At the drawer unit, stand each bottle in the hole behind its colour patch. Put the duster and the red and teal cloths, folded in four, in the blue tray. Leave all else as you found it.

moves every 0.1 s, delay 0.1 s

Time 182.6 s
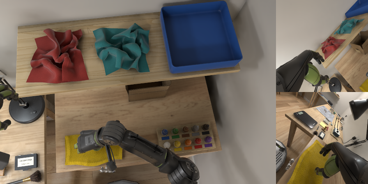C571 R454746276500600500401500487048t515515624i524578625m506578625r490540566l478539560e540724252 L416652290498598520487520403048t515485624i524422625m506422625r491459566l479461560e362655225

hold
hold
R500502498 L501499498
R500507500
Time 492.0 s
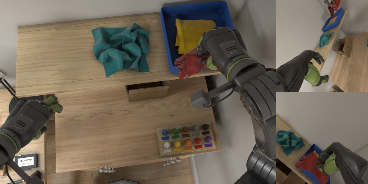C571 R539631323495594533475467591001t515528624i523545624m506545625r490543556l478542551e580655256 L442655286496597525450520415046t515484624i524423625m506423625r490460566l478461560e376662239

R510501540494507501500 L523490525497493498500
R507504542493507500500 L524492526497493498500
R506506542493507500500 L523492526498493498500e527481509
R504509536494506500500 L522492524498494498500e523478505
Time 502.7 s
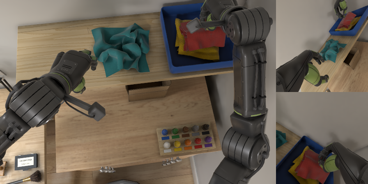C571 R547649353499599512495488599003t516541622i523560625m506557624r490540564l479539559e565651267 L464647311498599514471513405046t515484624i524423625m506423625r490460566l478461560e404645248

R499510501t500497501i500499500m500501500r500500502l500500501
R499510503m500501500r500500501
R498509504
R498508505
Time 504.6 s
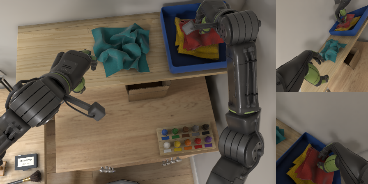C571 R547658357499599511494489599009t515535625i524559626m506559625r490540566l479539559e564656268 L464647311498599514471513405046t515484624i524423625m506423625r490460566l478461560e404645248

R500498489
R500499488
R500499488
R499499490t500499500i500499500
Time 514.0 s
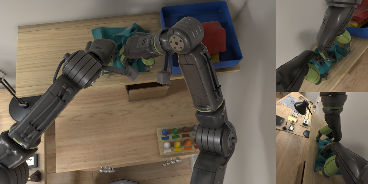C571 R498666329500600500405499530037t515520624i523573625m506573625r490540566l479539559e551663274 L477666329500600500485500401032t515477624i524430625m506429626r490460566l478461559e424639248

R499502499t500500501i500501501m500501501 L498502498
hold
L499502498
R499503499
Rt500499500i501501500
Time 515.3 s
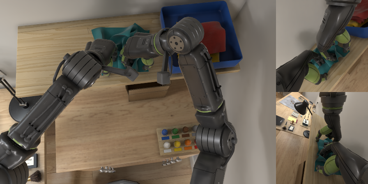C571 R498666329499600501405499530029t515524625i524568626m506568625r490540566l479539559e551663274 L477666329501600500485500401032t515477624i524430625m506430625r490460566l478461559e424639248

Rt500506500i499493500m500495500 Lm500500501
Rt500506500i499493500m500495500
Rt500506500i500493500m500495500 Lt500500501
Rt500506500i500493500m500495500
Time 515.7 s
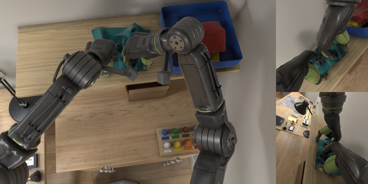C571 R498665329499600500405499530016t515530625i524560626m506562625r490540566l479539559e551663274 L477666329501600500485501401032t515477624i524430625m506430625r490460566l478461559e424639248

Rt500506499i500493499m500495500
Rt500506500i500492499m500494500 Lm500499500
Rt500506500i500493499m500494500 Lt500501499
Rt501506500m500494500
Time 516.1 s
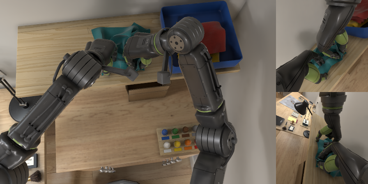C571 R498666329499600500405499530003t515536625i524552626m506556626r490540566l479539559e551663274 L477666328501600500485500401031t515476625i524430625m506430626r490460566l478461559e424639248

Rt500507499m500494499 Lm501499500
Rt501504499m500493499 L499502499
Rt501509497i498495498m499497498r500500499
Rt501514496i498494498m499495497r500500498l500501498 Lm500499501
R500502499t502516496i498494498m499495497r500500497l501500497
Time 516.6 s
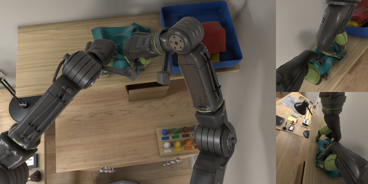C571 R498665329499600501405499530000t514536626i524549625m507551626r490540566l479539559e551663274 L477666329501600500485500401032t515477624i524430625m507430625r490460566l478461559e424639248

Rr500500497l501501497 Lt500495500i500502500m499502500r500500499
Rr500500497l501501498 Lt501492499i500504499m499503499r500500497l501500497
R499503499t502514495r500500497l500500498 Lm500503499
Rr500500497l500500498 Lt500496500i500502500m500502500r500500497
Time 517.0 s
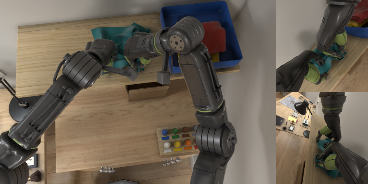C571 R498665329500600500405499530000t514538626i525549625m507552626r490540562l479540556e551663274 L477666329500600500485500401027t515474624i524432625m506431625r490460564l479461558e424639248

R499502499r500500497l500500498 Lt500500501r500500497l500500498
Rr500501497l500501498 Lr500499498l500499498
Rl500501498 Lm500501500l500499499
Rl500501498 Li500501500r500499501l500500501
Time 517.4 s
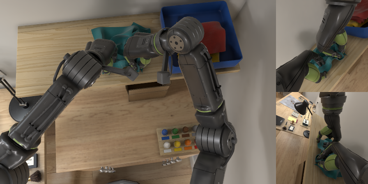C571 R498665329500600500405499530000t514538625i525549625m507552626r490540558l479541553e551663274 L477666329501600500485500401022t516471624i524434625m506433625r490459561l479460555e424639248

Rr499501498 Lr500500502l500500502
R500503499l500501499 Lt499502500
Rr500501499 Lr500500502l500500502
R499502499r500502499
Lr500500502
Lm500500501
Ll501500501
hold
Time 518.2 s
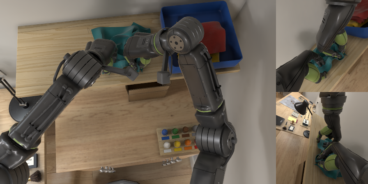C571 R498665329500600500405499530000t514538625i525549625m507552626r490543556l478542551e551663274 L477666329501600500485500401022t515471624i524435625m506434625r490459565l479460559e424639248

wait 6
R500498499
R501497499
R502494499
R504491498
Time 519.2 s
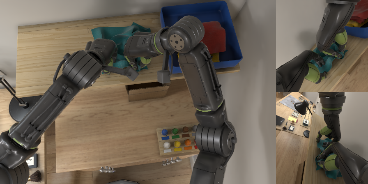C571 R499665329500600500405500530000t514538625i525548625m507552626r490543556l478542551e551663274 L477666329501600500485500401022t515472624i523435625m506434625r490459565l479460559e424639248

R507489497
R511490497
R511492497
R509494497
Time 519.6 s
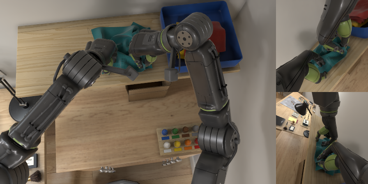C571 R503661329500600500405500530000t514538625i525548625m507552626r490543556l478542551e552661274 L477666329501600500485500401022t515472624i523435625m506434625r490459565l479460559e424639248

R506495498
R504496498
hold
hold
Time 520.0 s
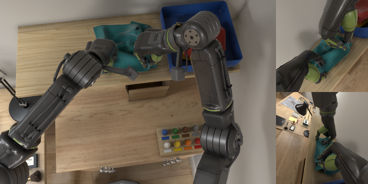C571 R505660328500600500405500530000t514538625i525548625m507552626r490543556l478542551e553660273 L477666329501600500485500401022t515472624i523435625m506434625r490459565l479460559e424639248

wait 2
L499495498t500502500i500498500m500499500
L499491498t500505501i500495501m500495501r500500501
L499491498501504501500t500509500i500491500m500491500l500501501
L499495498502509502500t500508500i500492500m500492500
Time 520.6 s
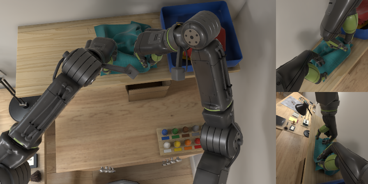C571 R505660329500600500405500530000t514538625i525548625m507552626r490543556l478542551e553659273 L477664329500600500484500401029t515475624i524431625m506431625r490459565l479460559e425639248

L499497499503514503500m500495500
L499498500503517503500e500501501
L499498501503518504500i500499500
L499497501503518504500
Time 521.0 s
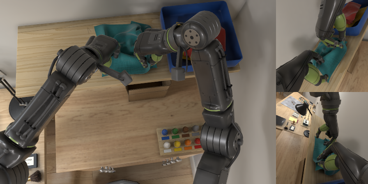C571 R505660328500600500405500530000t514538625i525548625m507552626r490543556l478542551e553659273 L477663330496600504463502407042t515482624i524425625m506425625r491459566l479461559e424639248

L500498500503517503500
L500499499502516503500
L499499499502514503500
L499499498502511502500
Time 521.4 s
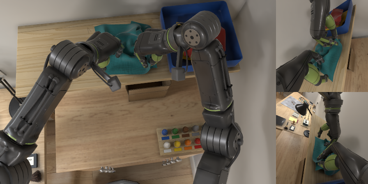C571 R505660329500600500405500530000t514538625i525548625m507552626r490543556l478542551e553660273 L477663331492599509441502420042t515482624i524424625m506425625r491459566l479461559e425640248

L499499498501507501500e506498499
L498499498501504501500
L499498498
hold
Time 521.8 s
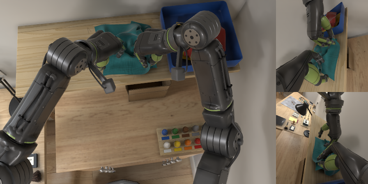C571 R505660328500600500405500530000t514538625i525548625m507552626r490543556l478542551e553659273 L477663331491599511433502426042t515482624i524424625m506425625r491459566l479461559e426639248

hold
hold
R498499498 L500499496
R497499498 L501500494500501500500
R496500497500500501500 L502500493
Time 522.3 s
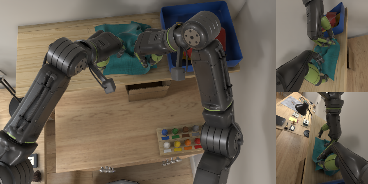C571 R505660329500600500405500530000t514538625i525548625m507552626r490543556l478542551e553660273 L478663331491599511433502426042t515482624i524424625m506425625r491459566l479461559e426639248

R496500497501500502500 L503501492500501499500
R496500498501500503500 L502503493
R495501498 L501505496
R496501498501500502500 L499505498
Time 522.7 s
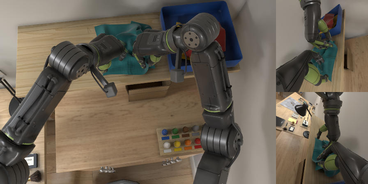C571 R504660328497600501405497530000t514538625i525548625m507552626r490543556l478542551e554661273 L479664329492599511432503427042t515482624i524424625m506425625r491459566l479461559e424640249

L499503498
R499499498
hold
hold
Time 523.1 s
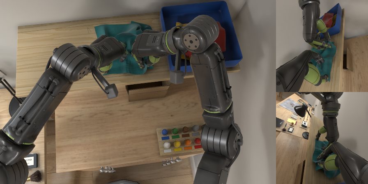C571 R503661328495600502405495530000t514538625i525548625m507552626r490543556l478542551e554662273 L479665329492599511432503427042t515482624i524424625m506425625r491459566l479461559e423641249

Lm500499500
L498501498
L498502498
L498502498
L499502498
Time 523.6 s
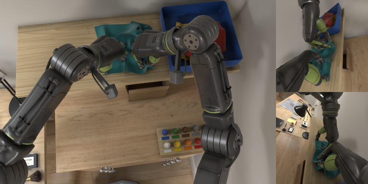C571 R503661328495600502405495530000t514538625i525548625m507552626r490543556l478542551e554662273 L479666329492599511432503427042t515482624i524424625m506424625r491459566l479461559e423641249

L499503498
Lt500501500
Lt500501501
hold
Lt501502501
hold
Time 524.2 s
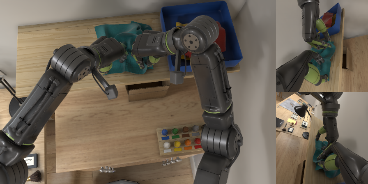C571 R503661328495600502405495530000t514538625i525548625m507552626r490543556l478542551e554662273 L479666329492599511432502427042t514481624i524424625m506424625r491459566l479461559e423641249

hold
Lt501496500i500504500m500505500
Lt501495500
L498502499i500504500m500505500
Lt501495500i500504500m500505500
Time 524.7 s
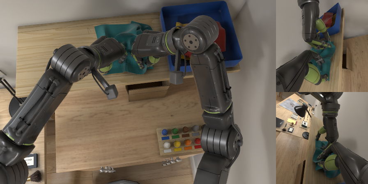C571 R503661328495600502405495530000t514538625i525548625m507552626r490543556l478542551e554662273 L479666329491599511432502427036t514480625i524428625m506428625r491459566l479461559e423641249

R499499499 Lt500495500i500504500m500505500
Lt500495500i500504500m500505500
Lt500494500i500504500m500505500
Lt501494500i500504500m500505500
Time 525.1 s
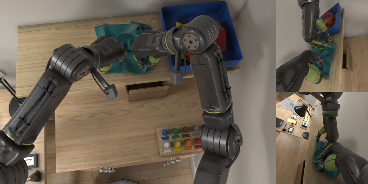C571 R503661328495600502405495530000t514538625i525548625m507552626r490543556l478542551e554662273 L479666329491599511432502427027t514476625i524433625m506434625r491459566l479461559e423641249

Lt501494500i500504500m500505500
Lt501493499i500504500m500505500
L500503499t501493499i500504500m500505500
Lt501494500i500504500m500505500
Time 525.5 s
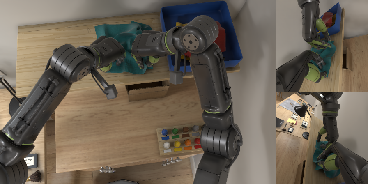C571 R503661328495600502405495530000t514538625i525548625m507552626r490543556l478542551e554662273 L479666329492599511432502427016t514470624i524438625m506441625r491459566l479461559e423641249

Lt501496500i500504500m500505500
L499502498t501496500i500504500m500506500
Lt501494500i500505500m500506500
Li500505500m500506500
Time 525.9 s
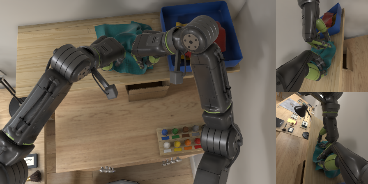C571 R503661328495600502405495530000t514538625i525548625m507552626r490543556l478542551e554662273 L479666329492599511432503427005t514465624i524442625m506448626r491459566l479461559e423641249

Lt501495500i500505500m500505500
Lt500494500i500506500
Lt500493499i500506499m500502499
Lt500492499i500506498
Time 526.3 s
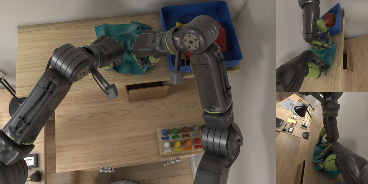C571 R503661328495600502405495530000t514538625i525548625m507552626r490543556l478542551e554662273 L479666329492599512432503427000t515461625i524448626m507452627r491459566l479461559e423641249

Lt500494498i499502499m500503498
L499503498t501492497i499502499m499506497r500500499l500499499
Lt501489496i498504499m499507496r499500497l501500497
Ll501500497
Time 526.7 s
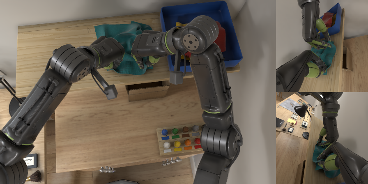C571 R503661328495600502405495530000t514538625i525548625m507552626r490543556l478542551e554662273 L479666329492599511432503427000t515459625i523451625m507451626r490459565l479461559e422641249

Lr500500497l501500497
Lr500500497l500500497
hold
Lr500500497l500500498
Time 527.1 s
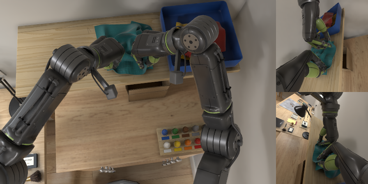C571 R503661328495600502405495530000t514538625i525548625m507552626r490543556l478542551e554662273 L479666329492599511432503427000t515458625i523452625m507451626r490460561l479461555e422641249

Ll500499498
Lr500499497
Ll500499498
hold
Lr500499499l500499499
hold
Lr500499499l500499499
Lr499499499
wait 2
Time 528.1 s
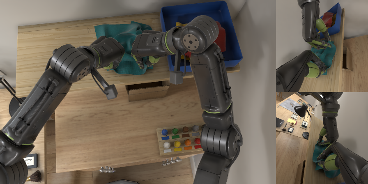C571 R503661328495600502405495530000t514538625i525548625m507552626r490543556l478542551e554662273 L479666329492599511432503427000t515458625i523452625m507451626r489457556l478458550e422641249

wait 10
R499497498 L500500499
R499496497 L499496498
R500494497 L498490497e504492496
R500492496 L496485495
R499491494 L495483493
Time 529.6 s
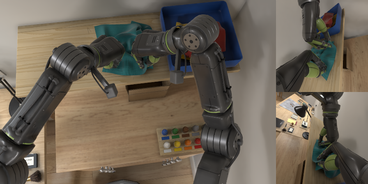C571 R503660328495600502405495530000t514538625i525548625m507552626r490543556l478542551e554662273 L479665329492599511432502427000t515459625i523452625m507452626r489457556l478458550e423640248

R499492494 L494485492
R499495496 L495489493t500499499i501499500m499500499l501500501
R499497498 L497493495i501498500m499498499r500501504l501501504
R499498499 Lt500497499r501502506l501502506
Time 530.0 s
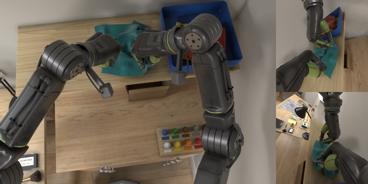C571 R503657326495600502405495530000t514538625i525548625m507552626r490543556l478542551e554660273 L477659327492599511432503427000t515459625i523451625m507451626r489457556l478458551e422636247

Lt501495499i500499500m500500499r500502506
L499499497t501495499m500501499r500501504l500501503
hold
hold
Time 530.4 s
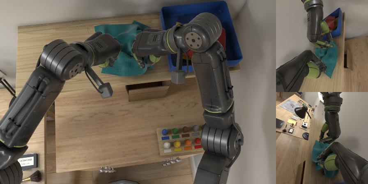C571 R503657327495600502405495530000t514538625i525548625m507552626r490543556l478542551e554660273 L477658327492599511432503427000t514459625i523452625m506449625r490460563l479461557e422636247

hold
hold
hold
L499499499i501498500
hold
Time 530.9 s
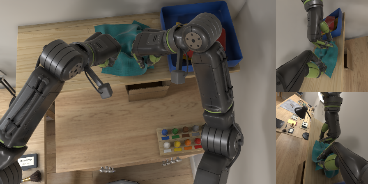C571 R503657327495600502405495530000t514538625i525548625m507552626r490543556l478542551e554660273 L477658327492599511432503427000t514459625i523452625m506449625r490460564l478461557e422636247

hold
Lt500497499l501500501
hold
Lr500500501
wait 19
Li501497501
hold
hold
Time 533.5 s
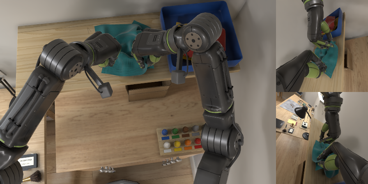C571 R503657327495600502405495530000t514538625i525548625m507552626r490543556l478542551e554660273 L477658327492599511432503427000t514459625i524451625m506449625r490460564l479461558e422636247

Li500499500
Lt500497499i501497501r500500499
L498500498500499499500t500498499i500498500m500501500
L498502499499499499500t500503499i501494501m500496500r500500501
L498504501498498498500t500509500i500491500m500491500r500500502l500500501
L499506503498497496500t499510500i501487501m500490500
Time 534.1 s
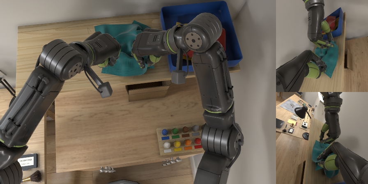C571 R503657327495600502405495530000t514538625i525548625m507552626r490543556l478542551e554660273 L477658328493599510433503426000t515459624i524448626m506448625r490460564l479461558e422636247

L499509503498498496500t500507500i499493499l500500501
L498512502499499498500
L498511500
L498508498t501499500
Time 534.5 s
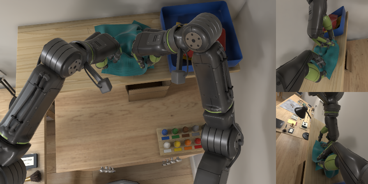C571 R503657327495600502405495530000t514538625i525548625m507552626r490543556l478542551e554660273 L477663329497600507435503424015t514468624i524438625m506439625r490460566l479461559e422639248

L499504497
L499501498
hold
hold
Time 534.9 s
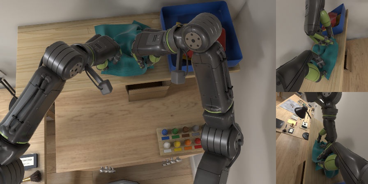C571 R503657327495600502405495530000t514538625i525548625m507552626r490543556l478542551e554660273 L477665330497600508435504424014t515468624i524438625m506438625r490460566l479461559e421641249

hold
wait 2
L498500497
hold
L499501498
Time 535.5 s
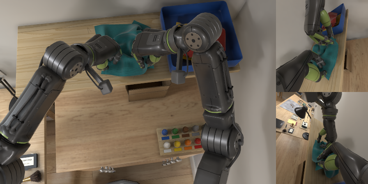C571 R503657327495600502405495530000t514538625i525548625m507552626r490543556l478542551e554660273 L477665330497600508435504424014t515467624i524438625m506438625r490460566l479461559e421641249

hold
L499500498
Li500499500m500501500
Lt501495499i500501500m500503499r500500499l500500499
Lt501492498i500503499m500504498r500500497l501500497
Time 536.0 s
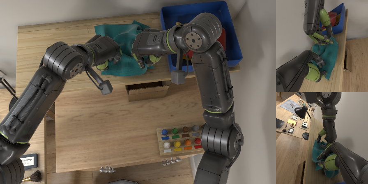C571 R503657327495600502405495530000t514538625i525548625m507552626r490543556l478542551e554660273 L477666330497600508435504424014t515467624i524438625m506439625r490460566l479461559e421641249

hold
Lt499504501i500499501m500497501r500500499l501500500
Lt499507502r500500502l500500502
hold
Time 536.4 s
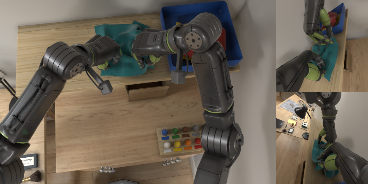C571 R503657327495600502405495530000t514538625i525548625m507552626r490543556l478542551e554660273 L477666330497600507435503424009t515464623i524439625m506440624r490460563l479461557e421641249

Lr500500502l500500502
Ll500500501
L499500498
Lt500501500
L499501498
hold
Lt500502501
L499500497499499499500
L499500495499498499500
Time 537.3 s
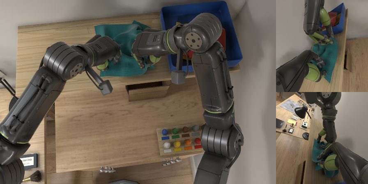C571 R503657327495600502405495530000t514538625i525548625m507552626r490543556l478542551e554660273 L477666330497600507435504424014t515467624i524438626m506439625r490460566l479461560e421641249

L499501493499496499500
L500501492499495500500t501502500
L500500490499495500500t502503500
L501500489499494499500
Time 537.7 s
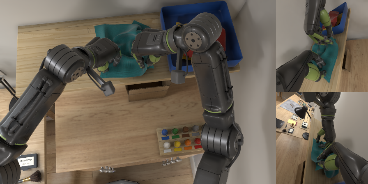C571 R503657327495600502405495530000t514538625i525548625m507552626r490543556l478542551e554660273 L477666328497600506440503420013t514467624i524438626m506438625r490460566l479461560e419640249

L501500489499493499500t502503501
L501500489498493499500
L500500490498493499500
L501501490498493499500
